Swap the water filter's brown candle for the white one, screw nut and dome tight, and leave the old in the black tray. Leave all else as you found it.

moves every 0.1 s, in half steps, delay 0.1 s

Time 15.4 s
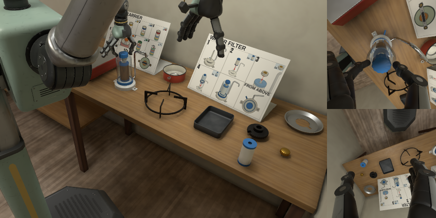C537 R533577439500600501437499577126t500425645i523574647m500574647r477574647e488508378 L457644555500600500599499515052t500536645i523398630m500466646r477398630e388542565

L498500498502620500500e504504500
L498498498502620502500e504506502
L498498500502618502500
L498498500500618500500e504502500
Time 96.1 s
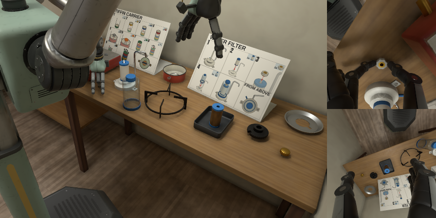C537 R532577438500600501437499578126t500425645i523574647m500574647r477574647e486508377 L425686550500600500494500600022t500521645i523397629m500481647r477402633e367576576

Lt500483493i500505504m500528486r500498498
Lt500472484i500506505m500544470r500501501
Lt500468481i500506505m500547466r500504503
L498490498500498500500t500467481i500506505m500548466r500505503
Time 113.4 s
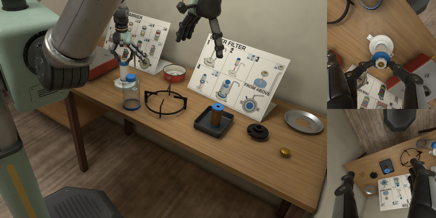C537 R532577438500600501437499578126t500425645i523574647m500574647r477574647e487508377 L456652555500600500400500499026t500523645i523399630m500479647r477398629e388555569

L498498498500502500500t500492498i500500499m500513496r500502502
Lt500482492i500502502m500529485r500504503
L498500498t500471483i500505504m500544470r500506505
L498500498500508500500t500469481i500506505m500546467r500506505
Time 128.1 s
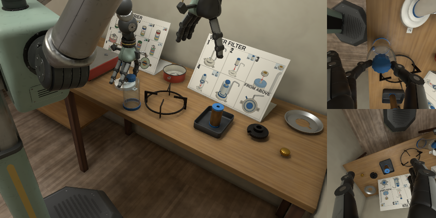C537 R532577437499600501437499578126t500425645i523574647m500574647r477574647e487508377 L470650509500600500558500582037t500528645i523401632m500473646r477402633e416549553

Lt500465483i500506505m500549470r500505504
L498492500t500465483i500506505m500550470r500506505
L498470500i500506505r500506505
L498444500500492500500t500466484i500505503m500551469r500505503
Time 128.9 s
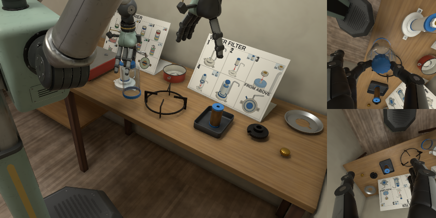C537 R532577437499600501437499578126t500425645i523574647m500574647r477574647e487508377 L470631510501600500523500597035t500527644i523412640m500474646r477414642e411538551

L484398543498392500500e439428479
L479410563498392500500i500502501e437448491
L472434584500394500500i500502501e440464499
L469460598500394500500e444484511
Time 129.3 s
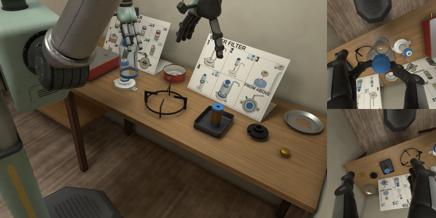C537 R532577437499600501437499578126t500425645i523574647m500574647r477574647e487508377 L466610521501600500446500584035t500527644i523418644m500474646r477412641e398523547

L467480604500394500500e451492513
L467494602498400500500e459502516
L471500592500410500500e469514522
L474506577500422500500e479520525
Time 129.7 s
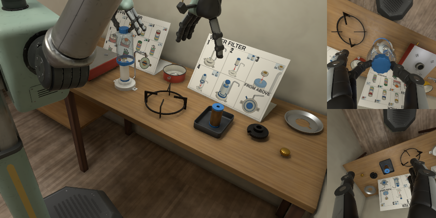C537 R532577438499600501437499578126t500425645i523574647m500574647r477574647e487508377 L460607543500600500403500523035t500527644i523419644m500474646r477412641e386521550

L481512561500436500500e489520521
L486514545500450500500
L491510522502472500500
hold
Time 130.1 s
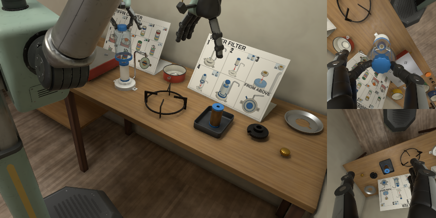C537 R532577438500600501437499578126t500425645i523574647m500574647r477574647e487508377 L457610555500600500402500478035t500527644i523419644m500474646r477412641e382526556

hold
hold
hold
hold
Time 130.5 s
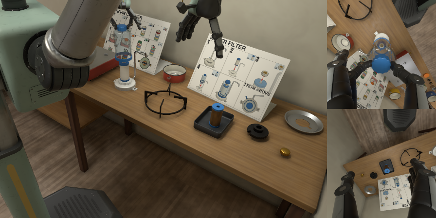C537 R532577437500600501437499578126t500425645i523574647m500574647r477574647e487508377 L457610555500600500403500478035t500527644i523419644m500474646r477412641e382526555

L498516496
L498534494
L498552496
L498564498
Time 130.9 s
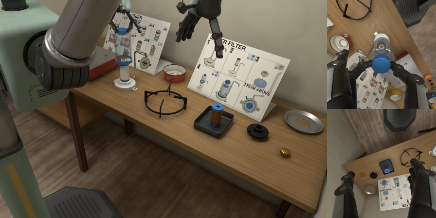C537 R532577437500600501437499578126t500425645i523574647m500574647r477574647e487508377 L457615554500600501402500478035t500527644i523419644m500474646r477412641e382527557

L498572498e515530517
L498570500502500500500e517528515
L498562498e515526513
L498554498
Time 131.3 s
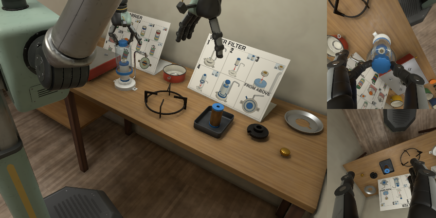C537 R532577438500600501437499578126t500425645i523574647m500574647r477574647e487508377 L457631554500600501402500478035t500527644i523419644m500474646r477412641e385534561

L498544498
L496538500
L498528500500500498500
L498520498e505522510
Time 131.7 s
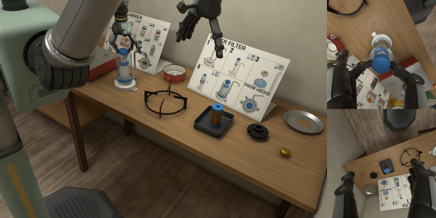C537 R532577438500600501437499578126t500425645i523574647m500574647r477574647e487508377 L457641554500600501402500478035t500527644i523419644m500474646r477412641e388540563

L498508498500504500500e503520510
L496502498500516500500e502514506
L498498498500556500500
L498498498498596500500
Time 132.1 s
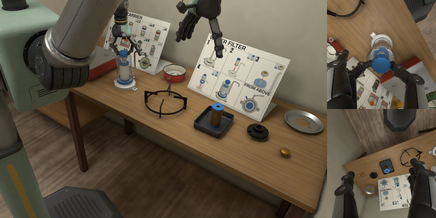C537 R532577438500600501437499578126t500425645i523574647m500574647r477574647e487508377 L456643555500600501401501488035t500527644i523419644m500474646r477412641e387543565

L498498498498614500500e504502500
L498498498500618500500
L498498498502620500500e506500498
L498498498502620500500e506504500
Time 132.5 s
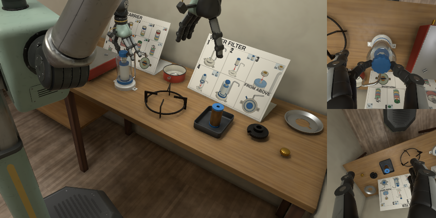C537 R532577438500600501437499578126t500425645i523574647m500574647r477574647e487508377 L456643555500600499425501566035t500527644i523419644m500474646r477412641e387542565

L498498498502620500500
L498498498502620500500e506500498
L498498498502618500500
L498498500502620500500e508502500
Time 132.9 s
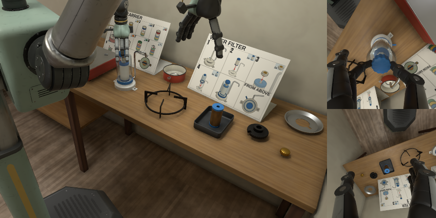C537 R532577438500600501437499578126t500425645i523574647m500574647r477574647e486508377 L457643555501600499516500599035t500527644i523419644m500474646r477412641e387542564

L498498500502618500500e506510504
L500498498502618500500
L500498498502618500500e506504500
L500498498502620500500
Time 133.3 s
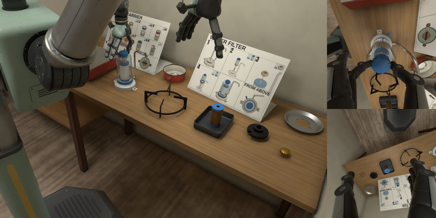C537 R532577438500600501437499578126t500425645i523574647m500574647r477574647e487508377 L457643555500600499586501550035t500527644i523419644m500474646r477412641e388542565

L500498498502620498500
L500498498502620498500e502504502
L500498498502620498500
L500498498502620498500
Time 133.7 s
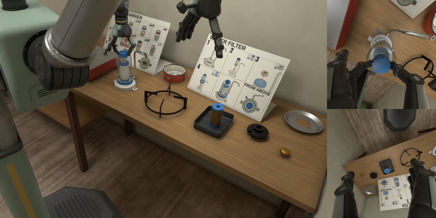C537 R532577437500600501437499578126t500425645i523574647m500574647r477574647e487508377 L457643555500600499597500474035t500527644i523419644m500474646r477412641e388542564

L500498498502618498500e502504500
L500498498502618500500
L500498498500618500500e502506502
L500498498500612498500
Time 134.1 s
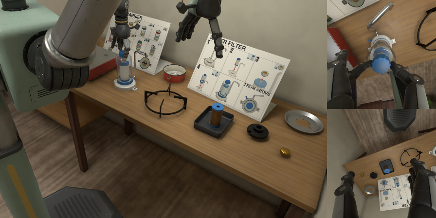C537 R532577438500600501437499578126t500425645i523574647m500574647r477574647e487508377 L457643555499600500540500409035t500527644i523419644m500474646r477412641e388542564

L500498498500570498500
hold
L500498498500504500500
hold
